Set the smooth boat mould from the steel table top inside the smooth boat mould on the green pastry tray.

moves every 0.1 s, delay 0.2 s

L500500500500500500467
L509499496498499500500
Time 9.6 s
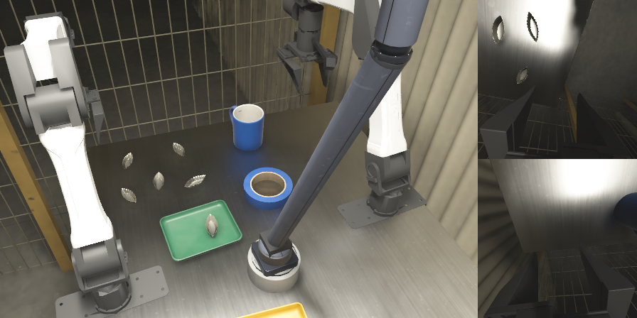C542 R543655481500600498407499463075 L406657426502600499407501462075

L523497491495498500500
L541498488492499498500
L559501486490503497500
L569507486489505496500
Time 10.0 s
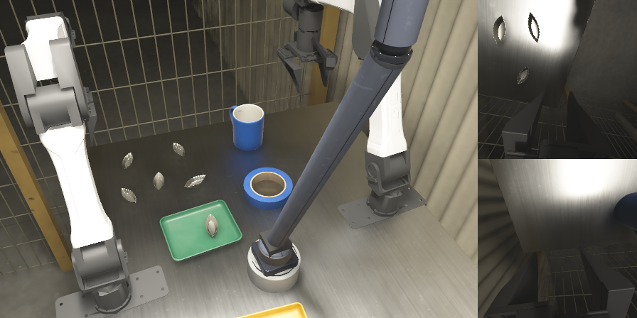C542 R543655481500600498407499463075 L409657426502600498408501462042

L570514486487507496500
L568521489488507496500
L564526494490508496500
L557533495490508496500
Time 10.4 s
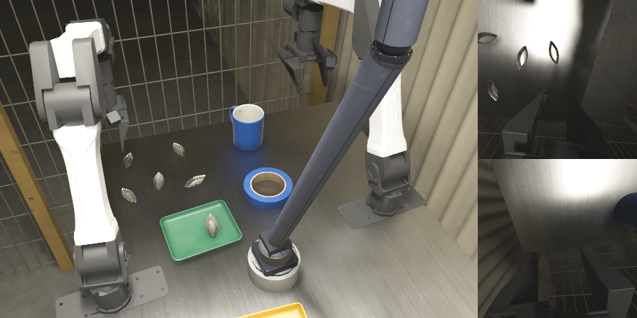C542 R543655481500600498407499463075 L428660423504599487405500470042

L548539494490508497500
L535538493491507498500
L522533493492506498500
L512524494494504498500
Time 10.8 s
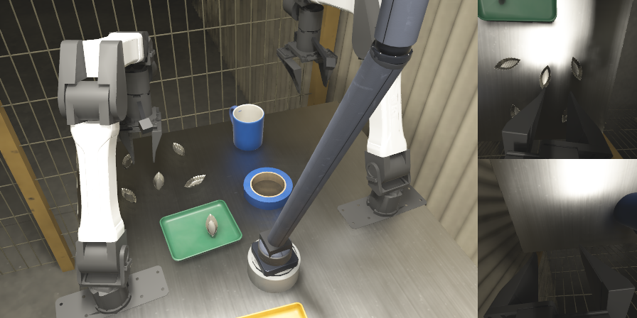C542 R543655481500600498407499463075 L444668421505597478402501481042

L506517496
L503511497497501499500
hold
hold
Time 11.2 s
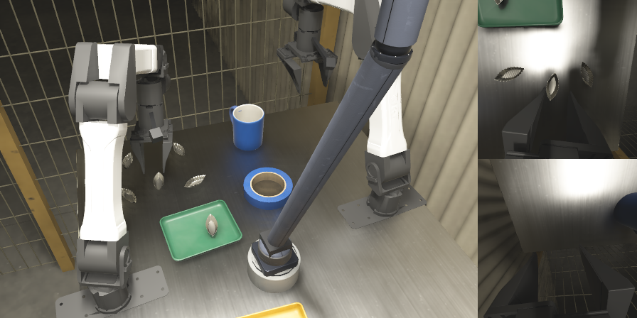C542 R543655481500600498407499463075 L448673420505596473401501485042

L505511500499500498500
L510517502502499498500
L512522502502499497500
L512524499
L509521498
L505517497500498498500
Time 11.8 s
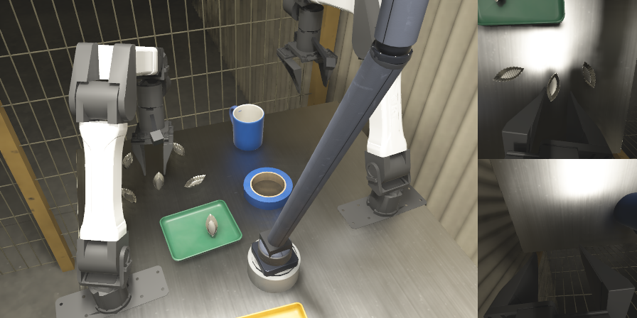C542 R543655481500600498407499463075 L449675420505596473401501485042

L502514497
hold
L502507499
hold
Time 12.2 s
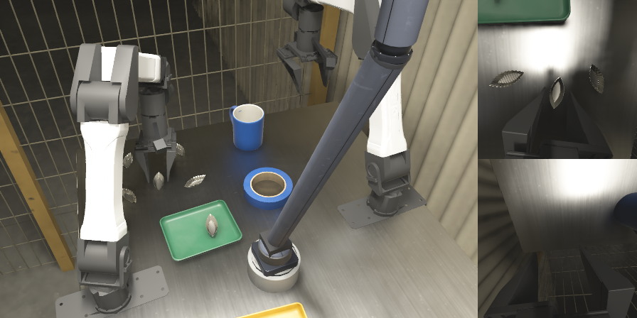C542 R543655481500600498407499463075 L450679419506596474401503485042

hold
hold
L502504498499499499480
hold
hold
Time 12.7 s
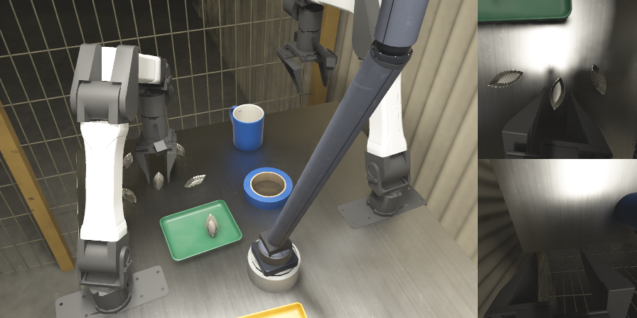C542 R543655481500600498407499463075 L450680419507597475401503484042

hold
hold
L502504498499499499497
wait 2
L502492500500499499500
L504481499501498499500
L512473491500496499500
L523467481499494499500
L534468473501494499500
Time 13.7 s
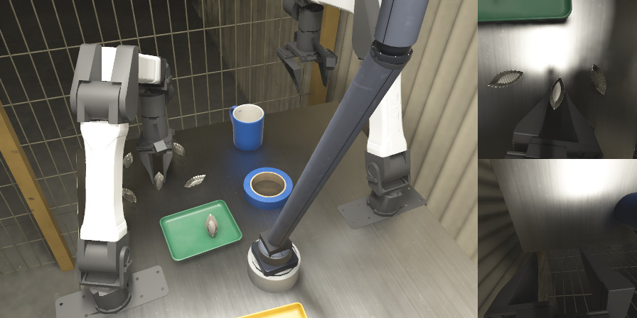C542 R543655481500600498407499463075 L450680419507596474401503484024

L543473465502496498500
L547483455
L547491454499497498500
L546497455499497498500
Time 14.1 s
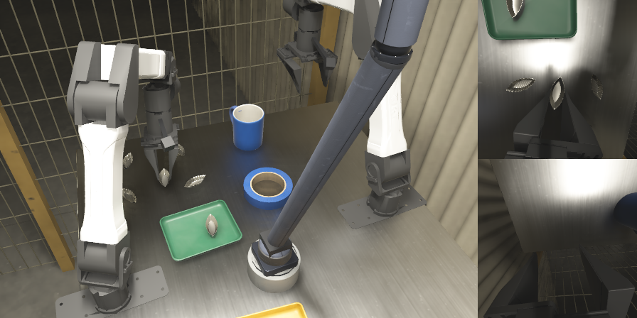C542 R543655481500600498407499463075 L457672414507597476402503482024

L545499458500498498500
L541501461500500498500
L535503466500501497500
L526504473500502498500
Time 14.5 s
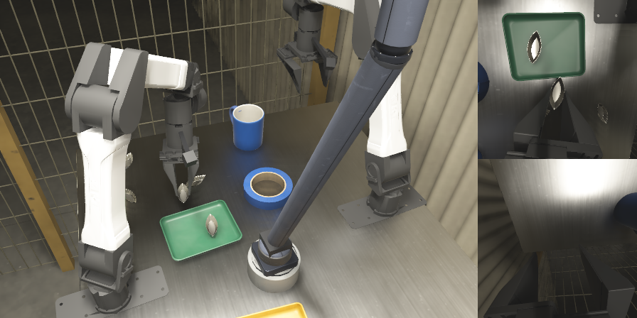C542 R543655481500600498407499463075 L470671400507596473401503484024

L518504480500501498500
L512503487
L508501494501500498500
hold
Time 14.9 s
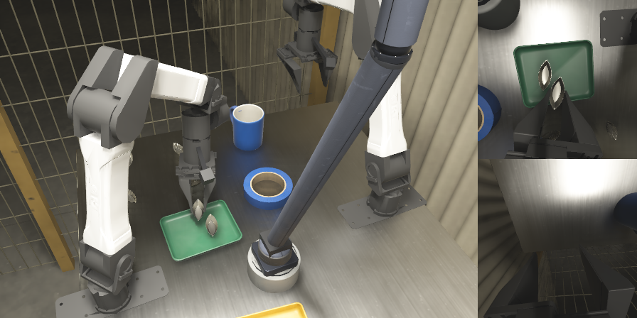C542 R543655481500600498407499463075 L478672390505595470401502489024

hold
L511498498501497497500
L517500496501494497500
L520501493
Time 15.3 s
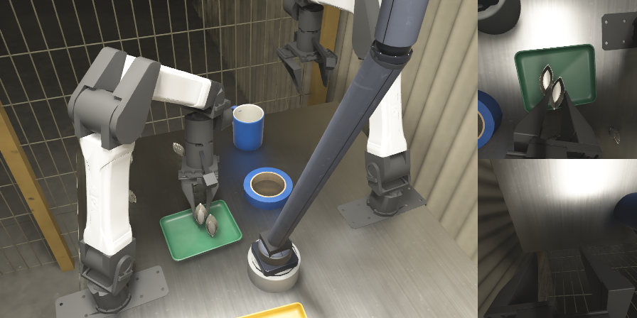C542 R543655481500600498407499463075 L479673388505595470401502489024

L520503491501495497500
L517507489499496498500
L513510489498497499500
L509510491497498499500
